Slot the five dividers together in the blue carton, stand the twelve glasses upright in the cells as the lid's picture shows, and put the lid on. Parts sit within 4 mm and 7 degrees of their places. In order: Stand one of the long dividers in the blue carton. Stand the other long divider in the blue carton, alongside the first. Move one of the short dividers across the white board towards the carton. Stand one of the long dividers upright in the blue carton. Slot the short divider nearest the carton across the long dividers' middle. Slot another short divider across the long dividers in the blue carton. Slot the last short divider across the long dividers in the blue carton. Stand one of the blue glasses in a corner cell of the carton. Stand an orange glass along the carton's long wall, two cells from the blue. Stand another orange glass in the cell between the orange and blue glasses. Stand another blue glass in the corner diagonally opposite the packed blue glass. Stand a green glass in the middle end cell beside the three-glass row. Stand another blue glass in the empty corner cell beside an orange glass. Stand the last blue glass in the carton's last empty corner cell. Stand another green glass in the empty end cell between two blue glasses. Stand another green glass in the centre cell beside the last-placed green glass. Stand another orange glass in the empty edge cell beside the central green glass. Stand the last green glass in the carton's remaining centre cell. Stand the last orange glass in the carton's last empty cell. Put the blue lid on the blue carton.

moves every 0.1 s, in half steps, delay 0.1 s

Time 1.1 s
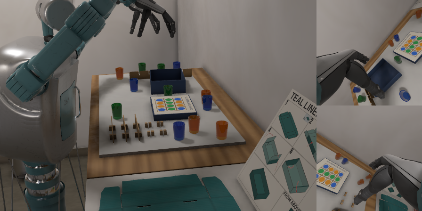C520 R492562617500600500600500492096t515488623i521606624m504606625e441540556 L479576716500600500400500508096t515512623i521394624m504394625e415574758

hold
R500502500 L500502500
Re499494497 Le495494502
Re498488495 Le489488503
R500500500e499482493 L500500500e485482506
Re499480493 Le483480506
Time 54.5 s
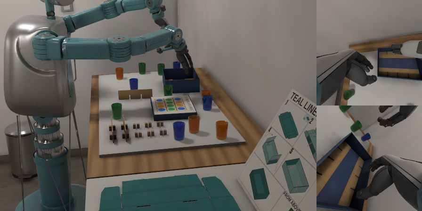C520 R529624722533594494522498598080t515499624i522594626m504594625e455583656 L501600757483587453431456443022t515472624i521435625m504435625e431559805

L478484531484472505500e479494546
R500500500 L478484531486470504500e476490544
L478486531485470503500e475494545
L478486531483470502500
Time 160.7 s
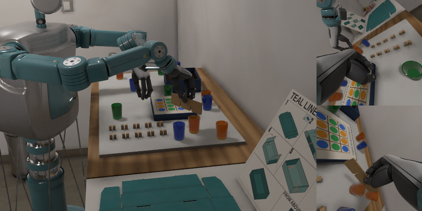C520 R521619606520596480573499568000t515539624i522552625m504553625e431582567 L478625638500600500437500577014t515468624i521439626m504439625e466588730

B500500567
B500499572
B500499576
B500500577
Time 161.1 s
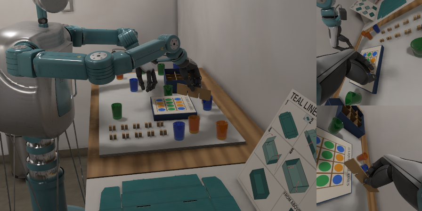C520 R528619637523596484559499581000t515539624i522552625m504553625e445582580 L480625661500600500423500564014t515468624i521439626m504439625e454588746

B500500577
B500500576
B501499572
Rt502510497m500496498 B501499567
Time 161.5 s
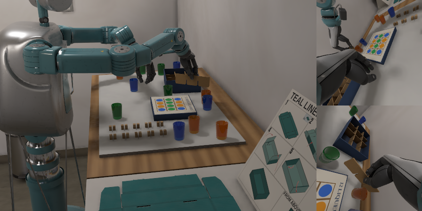C520 R529619677526596490538499592000t515539624i522552625m504553625e462582602 L477625689500600500411500545014t515468624i521439626m504439625e432588766

B500500560
B500500552
B500500543
B500500533
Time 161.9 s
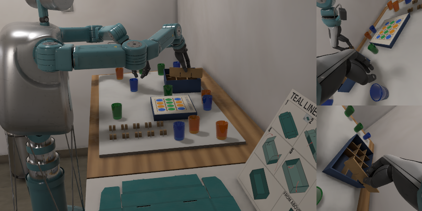C520 R523619709528596495520499598000t516539624i522552625m504553625e473582626 L470625711500600500404500527014t515468624i521439626m504439625e408588779

B500500522
B500500510
hold
hold
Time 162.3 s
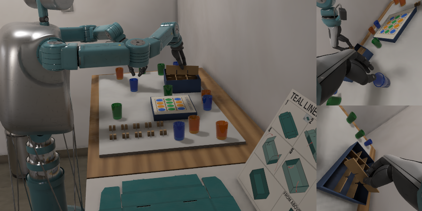C520 R521619716528596496516499599000t516539624i522552625m504553625e474582631 L467625715500600500403500523014t515468624i521439626m504439625e403588781

hold
hold
R500506500502502497500
R498512499505502496500
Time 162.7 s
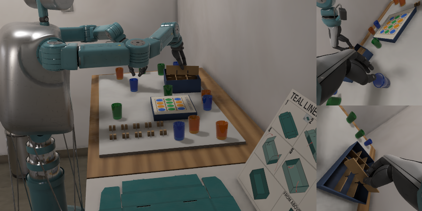C520 R522619716528596496517499599000t516539624i522552625m504553625e474582630 L468625715500600500403500523014t515468624i521439626m504439625e403588781

R497516501
R499518502501498498500
R500518500500488500500
R499514497500478500500
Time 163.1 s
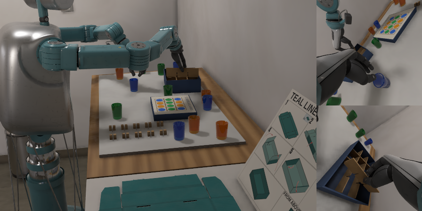C520 R521623716531595498516497599000t516539624i522552625m504553625e474584629 L468625715500600500403500523014t515468624i521439626m504439625e403588781

R501508498500474500500
R500506500500476500500
R500506500500484500500
R500502500
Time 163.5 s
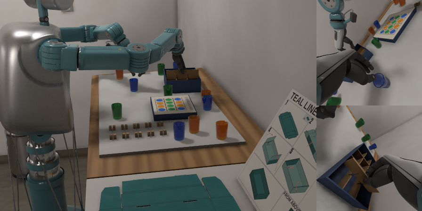C520 R521624716530595503499497600000t516539624i522552625m504553625e474587629 L468625715500600500403500523014t515468624i521439626m504439625e403588781

hold
hold
R500506500 L500506500
R500514500501500498500t500510496 L498510499
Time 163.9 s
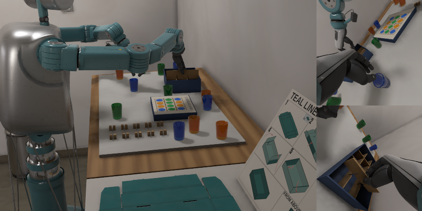C520 R521625716530595504497497600000t516539624i522552625m504553625e474587629 L468625715500600500403500523014t515468624i521439626m504439625e403588781

R500520500 L498514499
R500518500 L498512499
R500518500 L498512499
R500520500 L500512500500498500500
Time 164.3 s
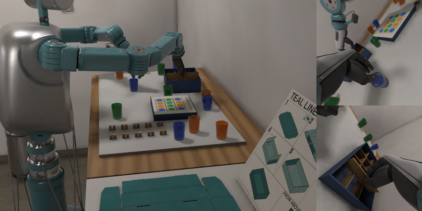C520 R521628716531595504497496600000t515539624i522552625m504553625e474589629 L467628715500600500403500523014t515468624i521439626m504439625e403590781

R500522500 L500512500
R500522500 L500512500
R500522500 L500510500
R498524499 L500510500t500498500i500503500m500503500
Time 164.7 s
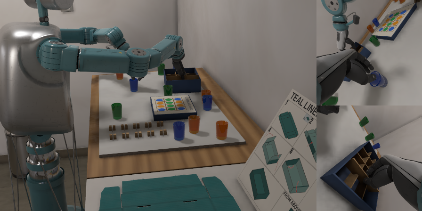C520 R521632716531595504497496600000t515539624i522552625m504553625e474591629 L467631715500600500402500522014t515468624i521439626m504439625e403591781

R500524500 L500510500t500496500i500506500m500505500
R501524498 L500510500
R500514500 Lt500496500i500506500m500505500
R500506500 Lt500496500i500506500m500505500
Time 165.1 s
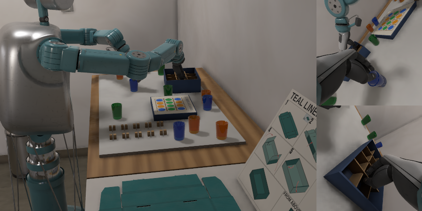C520 R521637716531595504497496600000t515539624i522552625m504553625e473594629 L467633715500600500402500522005t515464624i521444626m504444625e402592781

Lm500505500
Lt500496500i500504499m500504500
Lt500499500i500504499m500501500
Rt501505499i499496499m500498499 Lt501495498i499506498m500501499
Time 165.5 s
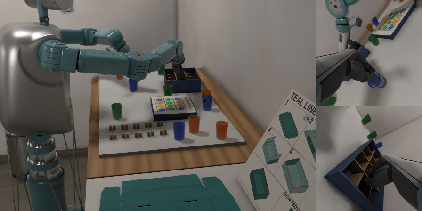C520 R521637716531595504497496600000t515539624i522552625m504553625e473594629 L467632715500600500402500522000t515462625i522448626m504448626e402592781

Rt500499500i500499500m500499500 Lt501490496i499509497m500503498
Ri500501500m500501500 Lt501487495i499510496m500504497
Rt500499500i500502500m500502500
Rt500499500i500503500m500503500 Lt502487496m501504498
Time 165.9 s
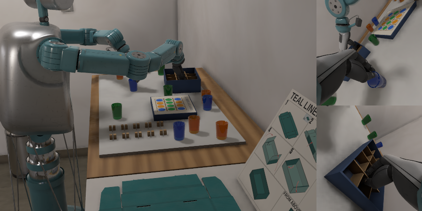C520 R521637716531595504497496600002t515537624i522553625m504554625e473594629 L467633715500600500402500522000t515461624i522450626m504448625e402592781

Rt500498500i500503500m500504500
Rt500496500i500503500
Rt500497500i500504500m500504500
Ri500504500
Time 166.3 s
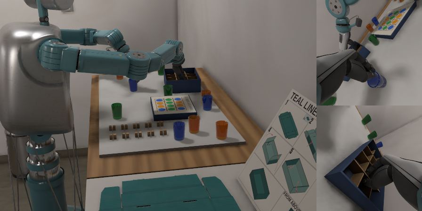C520 R521637716531595504497496600009t515534624i522557625m504558625e473594629 L467633715500600500402500522000t515461624i522449626m505448625e402592781

Ri500504500
Rm500501500
hold
Rm500501500
hold
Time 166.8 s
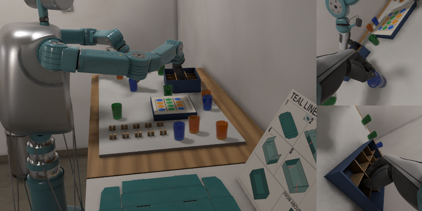C520 R521637716531595504497496600012t515533624i522561625m504561625e473594629 L467633715500600500402500522000t515461624i522449626m505448625e402592781

hold
R500478500 L500480500
R501452498t500499500i500501500 L500458500
R503432490501504503500e508460493 L509434505500498500500
R509430480500510504500 L518420512
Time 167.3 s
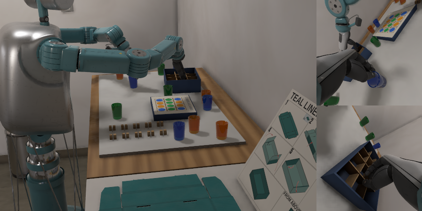C520 R521630716531595504498496600013t515533624i522561625m504561625e474592628 L467627715500600500402500522000t515460624i522449626m505448625e403590781

R521450462498518508500 L538418526500494500500
R530476446499524511500 L555430540500490500500
R537494434500530512500 L572456552500488500500
R538500427502532513500 L579480556502486501500e519480483
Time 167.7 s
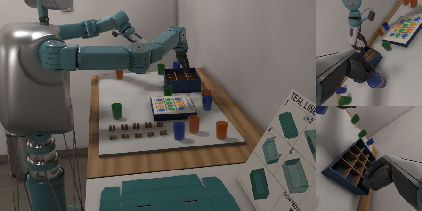C520 R527622705524597499515497599014t515532624i522561625m504561625e475585622 L478611723500600500401500516000t515460624i522449626m505448625e406581779

R539502426501534514500 L582496557500486500500e521486479
R539500426501534514500 L584500558500486500500
R539498426504534514500 L583504560501486498500
R540500424504534514500 L581508559501486498500
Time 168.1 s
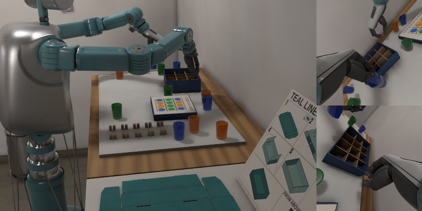C520 R534622691515599496536498593014t515532624i522561625m504561625e476585615 L494610734499600499400499507000t515460624i522449626m505448625e410579775

R540504424504534514500 L579512556501486498500
R539506426505532512500e499494465 L571516549501488498500
R536512428506530510500 L551516535501492498500
R532514435506528510500 L531514522503494499500
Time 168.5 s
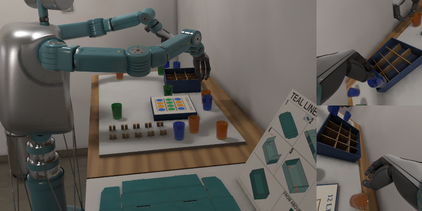C520 R543623673504600498560499580014t515532624i522561625m504561625e476584606 L510613745499600499400499498000t515460624i522449626m505448625e418579765

R524514454505522507500 L515508511
R516512472503514504500
R507508488 Lt503487495i498510496
R502502497
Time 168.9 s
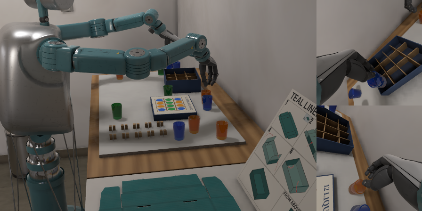C520 R546625667500600500568500573014t515532624i522561625m504561625e475585603 L512614746499600500400499496000t515460624i522449626m505448625e419579763

hold
hold
R500508500 L503522504496500503500
R500516500 L504546505494500506500
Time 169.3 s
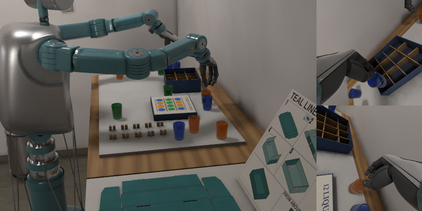C520 R546626666500600500568500573014t515532624i522561625m504561625e475586603 L512615747499600499400499496000t516460624i522449626m505448625e419579763

R500520500 L503566502
R500518500 L502570501497500501500
R500518500 L499560502
R500516500t500502500i500499500m500498500 L499538502t502490497i498508497m500503499e499514502
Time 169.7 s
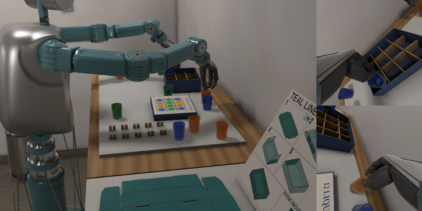C520 R546630666500600500568500573014t515532624i522561625m504561625e475588603 L512629747496600497400496496000t516460624i522449626m505448625e419586762

R500514500t500504500i500497500m500496500 L500518500t501497499i499503499m500501500
R500512500m500496500 L500506500t500501500i500499500m500499500
Rt500504500i500496500m500496500 Lt500501500i501499500m500498500
R500504500t500503500i500496500m500495500 Lt500501500i501498500m500498500
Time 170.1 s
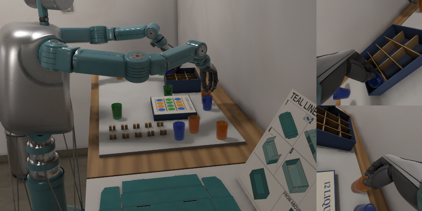C520 R546632666500600500568500573008t515536624i522559625m504557625e475589603 L512632747497600497400496496000t515462624i522448626m504447625e419587762

Rt500503500 Lt500502500i500498500m500497500
Rt500503500i499496500m500495500 Lt500503500i500497500m500497500
Rt500503500i499496500 Li500497500
Rt500502500i500496500m501500500 Lt501500500i500498500
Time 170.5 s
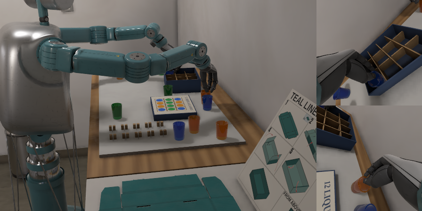C520 R546633666500600500568500573000t515539624i521554625m504552626e475589603 L512632747497600497400496496005t515465624i522445626m504444625e419587762

Rt500501500i500500499m500499500 Lt500499500i500498500m500499500
R500490500t501506498i500498499m500498499 L500490500t500502500i499494500m500496500
R500470500t501511496i499495498m500495498 L500470500m500496500
R497444505t501513495i499493497m500495497 L492454502t500503500m500496500
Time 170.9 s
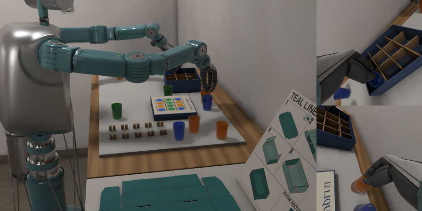C520 R546630666500600500568500573000t515540624i521554625m504552625e475588603 L512629747497600497400496496010t515466624i522440626m504441625e419586762

R491420516i499492497 L481452505t500502500
R480414535m500495498 L460464514
R467422555e504458521 L436484524
R457446572501500503500 L413498532501500498500
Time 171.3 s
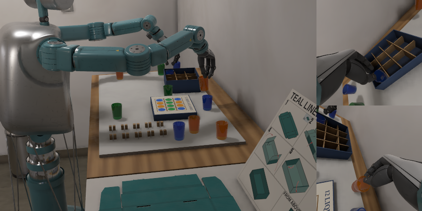C520 R542614673500600500568500573000t515541624i520553625m504551625e476580606 L504621750497600497400497496014t515467624i521438626m504439625e413584771

R450472585 L404502533e419506583
R449490588 L400502536
R448498590 L398502535502500501500
R448500590 L398502535
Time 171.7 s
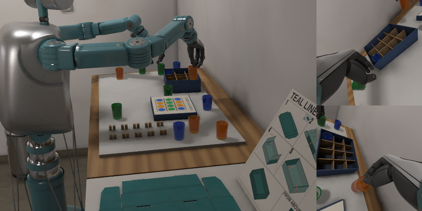C520 R533610688499600500568500573000t515540624i520553625m504551625e476578612 L486622756498600498400498496014t515467624i521438626m504439625e400585784

R447500592502500501500 L400500536500502500500
R446500589 L400502536500502500500
R446504589e493490558 L398504535
R449508586502500501500 L402508532500500500500
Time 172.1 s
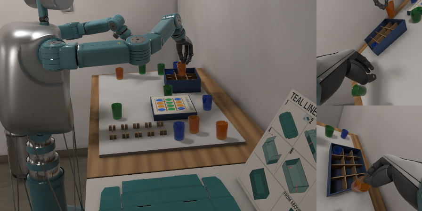C520 R520611710499600501568500573000t515540624i520553625m504551625e475577627 L463622764500600499400499497014t515468624i521438626m504439625e375586797

R453514584 L409514532
R460516567 L425516527500500500500
R473514544 L449514517
R488510521 L473510508
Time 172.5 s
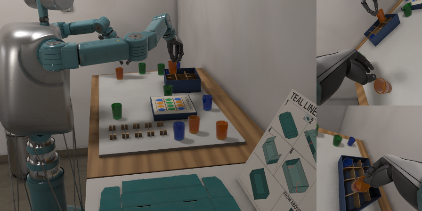C520 R512613723498600502568500573000t515540624i520553625m504551625e473577636 L448625769500600500400500496014t515468624i521438626m504439625e360586800

R496506507
L499502502
hold
L500500500
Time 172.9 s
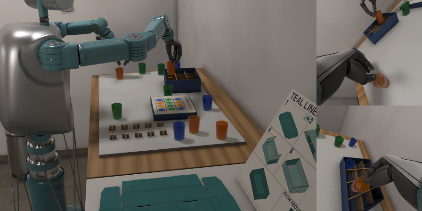C520 R511614725498600502568500573000t515540624i520553625m504551625e472578638 L446625770500600499400500497014t515468624i521438626m504439625e355585800

R500502500
R502520501496500507500 L500508500
R503542502491498511500 L500516500
R502564501 L500520500
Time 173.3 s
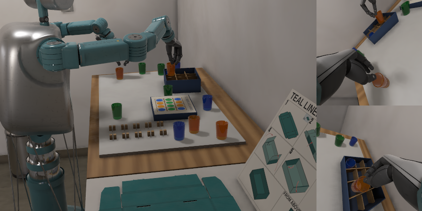C520 R512618725494600499568505573000t515540624i520553625m504551625e471579641 L446627770500600499400500497014t515468624i521438626m504439625e355586800

R500572500t500511496 L500518500
R501560498 L500516500e500496500
R500538500t500508497i500495498m501496498 L500516500t500497500i500505499m500503500
R500518500t500503499i500498499m500499499 L500514500t500495500i500507499m500505500
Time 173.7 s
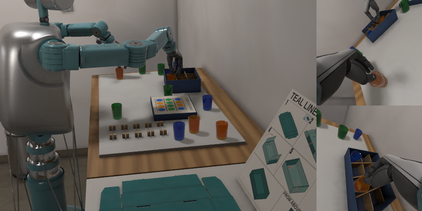C520 R512631725493600498567506574000t515540624i520553625m504551625e471586641 L446631770500600499400500497013t515467624i521439626m504439625e355586800

R500506500t500499500i500501500m500501500 L500514500
Rt500499500i500502500 L500508500t500496500i500505500m500505500
Rt500498500i500502500m500502500 Lt500496500i500504500m500505500
Rt500498500i500502500m500503500 Lt500496500i500505500m500505500
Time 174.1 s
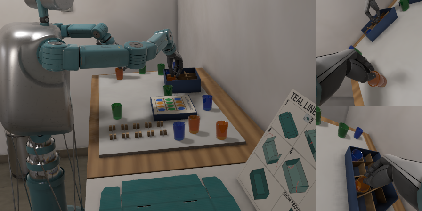C520 R512631725493600498567506574001t515538624i521555625m504553626e471586641 L446633770500600499400500497001t515462624i521446626m504445625e355586800

Rt500498500i500502500 Lt500496500m500504500
R500500500t500499500m500502500 Lt500497499i499502499m500500499
R500490500t500496500i500505500m500507500 L500488500t501492497i499505498m500501499
R500470500e500478500 L500466500t501488495i499508496m500503498
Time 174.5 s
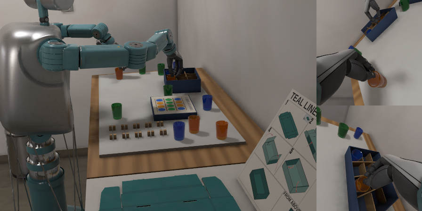C520 R512631725493600498567506574005t515537624i521557625m504555625e471586641 L446632770500600499400500496000t515461625i521447626m504447625e355586800

R501454494 L507438495t501488495m500504498
R506452481500498500500t500498500 L520416488t501487495i499509496m500505498
R518468460500496500500 L543414476
R530486434501494498500 L568426465
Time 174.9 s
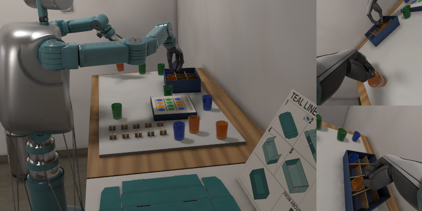C520 R513622722493600498567506574013t515533624i521561625m504561625e472582639 L449619769500600499400500497000t515460624i521448625m504448625e358583800

R537498418501492498500 L585452454501500503500
R541500406501490498500 L594478447
R542500404501490498500e511504419 L598496447
R541500402501490498500e507502422 L598500447
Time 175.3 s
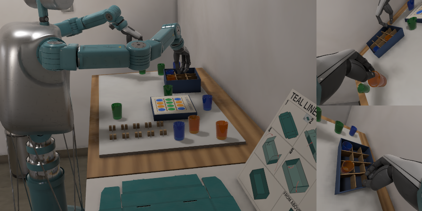C520 R521622705495600498562504578014t515533624i521561625m504561625e475583625 L466610759498600499400498497000t515460624i521448625m504448625e380581796

R541500402501490498500e503504429 L598500447500500500500
R541500402501492498500e499506433 L599500445
R543500403501492498500 L599502445
R543500403501490498500 L600504448
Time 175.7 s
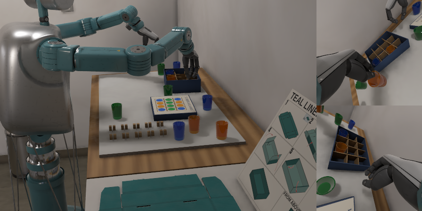C520 R529622684497600499557502582014t515533624i521561625m504562625e476584609 L487610747497600499400497497000t515460624i521448625m504448625e400580784

R541502402499490497500 L597506449
R541504402499490497500 L595514450500500500500
R541508406501490498500 L577518461
R539514410501492498500 L554516473
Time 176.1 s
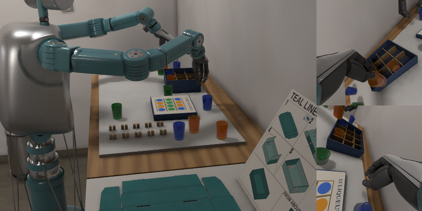C520 R539622661499600500550501587014t515533624i521561625m504562625e474586597 L509613736496600499400496497000t515460624i521448625m504448625e420578761

R531516428501494498500 L529510489
R520512452 L511506497
R510510474498498499500 L502502501
R506504490498498499500
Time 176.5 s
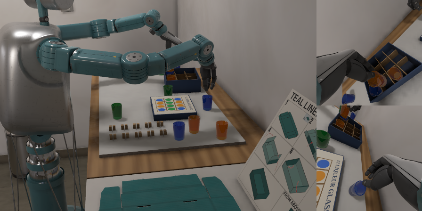C520 R544625650500600500547500588014t515533624i521561625m504562625e473587595 L512614734497600499400497497000t515460624i521448625m504448625e422578757

R501502498
hold
hold
R500508500 L502522501499500502500e501502498
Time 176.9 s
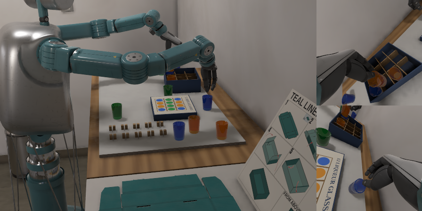C520 R544625650500600500547500588014t515533624i521561625m504562625e473587595 L512614734497600499400497497000t515460624i521448625m504448625e422579757

R500514500 L502544501499498506500
R500520500 L502566501
R502518501 L500574500
R502516501 L499560502
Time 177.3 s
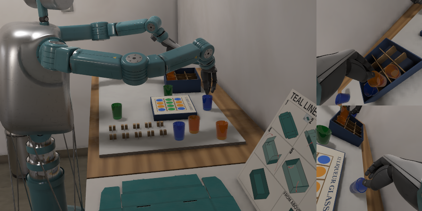C520 R545629650500600500547500588014t515533624i521561625m504562625e473589595 L513626734494600499400494496000t515460624i521448625m504448625e422584756

R499514502t500502501i500499501m501497500 L500536500t501491497i500507498m500502499
R498514499t500504501i500496501m501495500 L500516500t500497499i500502499m500501499
R500514500t500505500m500495500 L501508498t500501500i500499500m500499500
R500508500t500506500i500493500m500494500 L500502500t500501500m500499500
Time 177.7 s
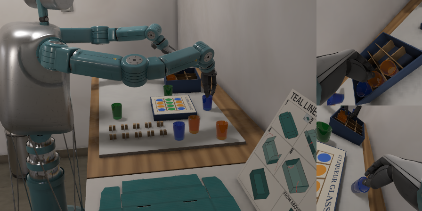C520 R544632650500600500547500588009t515535625i521559626m504558626e473590595 L513631734495600499400495496000t515461624i521447625m504447625e422586756

Rt500506500i500493500m500494500 Lt500502500i500498500m500498500
Rt500505500i500493499m500494500 Lt500502500i500498500m500497500
Rt500502499i500497498m500499499 Li500498500
Rt501507497i500495497m500499498
